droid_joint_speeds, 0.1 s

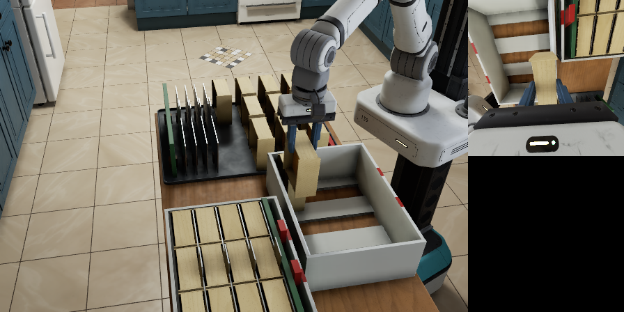R joints -19 33 73 -1 74 -48, 640 202 242, 0 -1 -100, 93 -38 0, 39. Torso joints 504. Base. Camera 1212 848 876, -41 -67 -62, -85 53 0

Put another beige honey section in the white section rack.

[-0.11, 0.11, -0.20, 0.02, 0.08, 0.11, 0.70, 0.000, 0.000, 0.000, 0.00]
